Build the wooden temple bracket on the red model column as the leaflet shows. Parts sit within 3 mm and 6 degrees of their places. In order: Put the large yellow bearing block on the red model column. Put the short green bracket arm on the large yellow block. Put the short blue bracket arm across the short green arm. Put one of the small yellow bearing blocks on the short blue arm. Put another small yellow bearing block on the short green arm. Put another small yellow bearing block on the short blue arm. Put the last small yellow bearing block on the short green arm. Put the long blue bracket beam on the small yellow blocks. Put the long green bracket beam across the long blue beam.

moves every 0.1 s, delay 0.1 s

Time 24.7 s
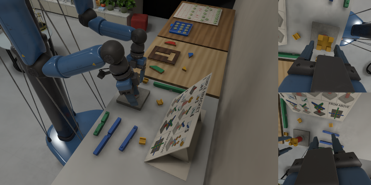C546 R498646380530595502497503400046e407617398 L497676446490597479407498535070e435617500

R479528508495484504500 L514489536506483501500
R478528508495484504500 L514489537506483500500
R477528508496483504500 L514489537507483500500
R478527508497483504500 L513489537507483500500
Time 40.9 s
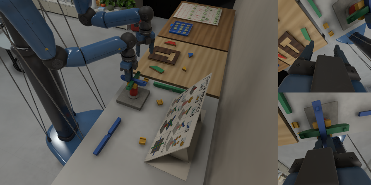C546 R490678446500600500460500409017e420616408 L511664485500600500407500463070e434617503

R500500500
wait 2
R500500500500500500540
R500500500500500500540
R500500500500500500540
R500500500500500500540
R500500500500500500540
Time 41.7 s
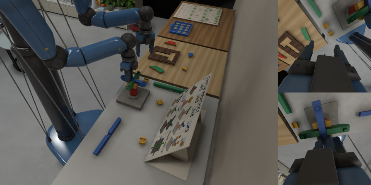C546 R490678446500600500460500409025e420616408 L511664485500600500407500463070e434617503

hold
hold
hold
R499498500
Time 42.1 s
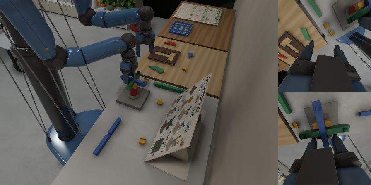C546 R490678446500600500460500409058e420616408 L511664485500600500407500463070e434617503

R500491500
R501483496
R503477482500498500500
R505477468500496500500
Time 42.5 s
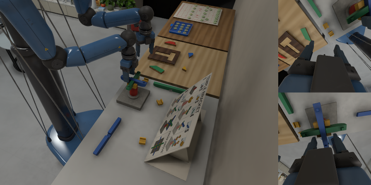C546 R490673444500600500460500408058e419616408 L511664485500600500407500463070e434617503

R508483459500496501500
R512492455500496501500
R515503455499496500500
R515512456499497499500
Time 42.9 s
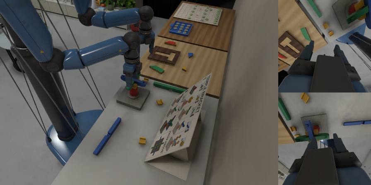C546 R495667426500600501466500406058e419616404 L511664485500600500407500463070e434617503

R514519458500497500500
R513524459500496500500
R511527460499496499500
R509528460499497499500
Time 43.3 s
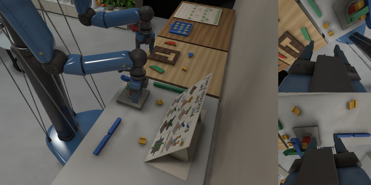C546 R502676407500600501471501404058e422616401 L511664485500600500407500463070e434617503

R508527460499497500500
R507527460499496500500
R506527460500496499500
R505526460500497499500
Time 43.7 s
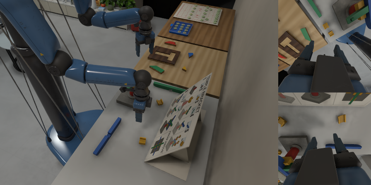C546 R505689390500600500477500403058e427614397 L511664485500600500407500463070e434617503

R504523461499497500500
R502520465499497500500
R501515472500497500500
R501510480500497500500
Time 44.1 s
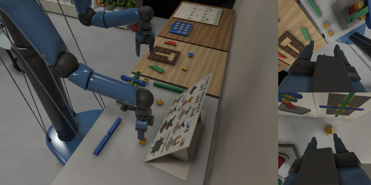C546 R507699373500600500481500402058e434612392 L511664485500600500407500463070e434617503

R501504490
R499501498
hold
hold
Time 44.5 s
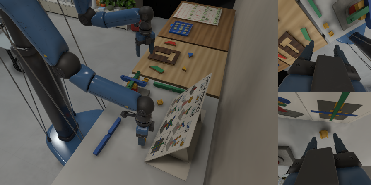C546 R507701369500600501483500401058e437611389 L511664485500600500407500463070e434617503

R500513501
R500526502
R501524501
R501515500
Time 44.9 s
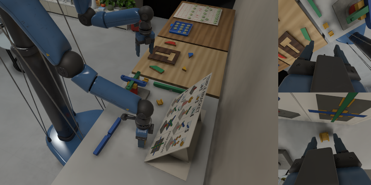C546 R507708370500600500483500401058e440609389 L511664485500600500407500463070e434617503

R500506500
R499501500499500499500
hold
R499500501500500500500
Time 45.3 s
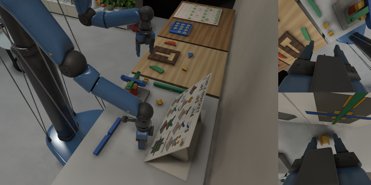C546 R507711370500600500483500401058e443608388 L511664485500600500407500463070e434617503

hold
hold
R501499500500500500462
hold
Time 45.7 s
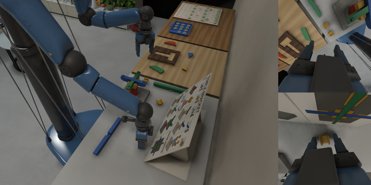C546 R507711370500600500483500401058e443608388 L511664485500600500407500463070e434617503

hold
R499500500
hold
hold
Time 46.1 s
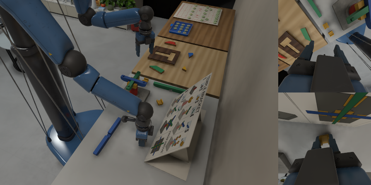C546 R507710370500600500483500401030e443608388 L511664485500600500407500463070e434617503

R500498500
R500490500
R499480502
R494474516500502500500
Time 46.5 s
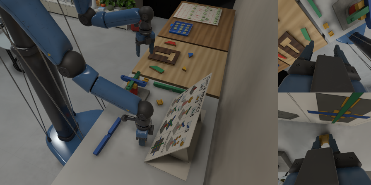C546 R508707370500600500483500401029e441609389 L511664485500600500407500463070e434617503

R489471532500503500500
R486468539500503500500
R485466540500504500500
R485466539501504501500
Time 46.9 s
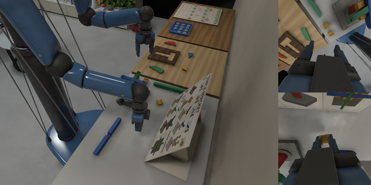C546 R503694383501600499479499402029e428614395 L511664485500600500407500463070e434617503

R486466538501504501500
R487465538501504500500
R486465539500503500500
R486467541500503501500
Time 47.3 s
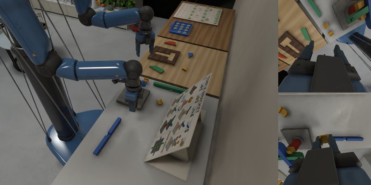C546 R496678400501600500473500404029e416617399 L511664485500600500407500463070e434617503

R486470542501504501500
R486475544501504500500
R486481547500503500500
R487490550500503501500
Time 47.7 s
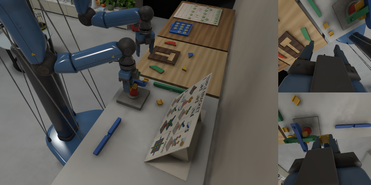C546 R489666419501600499468500405029e412617401 L511664485500600500407500463070e434617503

R489499552501504501500
R490507550501504500500
R491511545501503500500
R493512536501503500500
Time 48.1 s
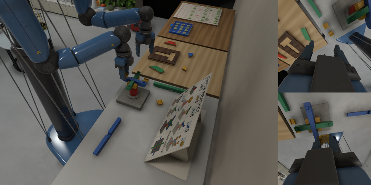C546 R484667440500600499463499407029e413617404 L511664485500600500407500463070e434617503

R496510526501503500500
R497506513
R499502504500501500500
hold
